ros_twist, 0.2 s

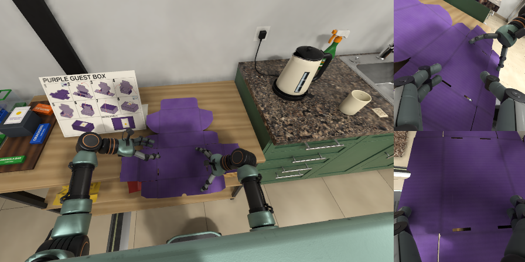R 431 -59 811, 24 63 -73, 96 -4 28, 126, tips 0 -91 135, 12 90 136, -12 89 137. L 503 134 905, 17 -79 -59, -89 -37 25, 69, tips 0 46 146, 12 -40 147, -12 -40 147. Base. Head -7 54. Camera 125 -9 1532, 58 -7 -81, -12 -99 0

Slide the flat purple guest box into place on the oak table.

right_twist: {linear: {x: -0.001, y: 0.001, z: -0.002}, angular: {x: -0.01, y: -0.07, z: 0.00}}
right_gripper: {position: 0.126}
right_thumb: {thumb_x: 0.000, thumb_y: 0.000, thumb_z: 0.000}
right_index: {index_x: 0.000, index_y: 0.000, index_z: 0.000}
right_middle: {middle_x: 0.000, middle_y: 0.000, middle_z: 0.000}
left_twist: {linear: {x: 0.141, y: 0.111, z: 0.026}, angular: {x: -0.39, y: 0.59, z: 0.88}}
left_gripper: {position: 0.061}
left_thumb: {thumb_x: 0.000, thumb_y: 0.012, thumb_z: -0.005}
left_index: {index_x: 0.000, index_y: 0.019, index_z: -0.005}
left_middle: {middle_x: 0.000, middle_y: 0.019, middle_z: -0.005}
cmd_vel: {linear: {x: 0.000, y: 0.000}, angular: {z: 0.00}}
head: {pan: 0.00, tilt: 0.00}
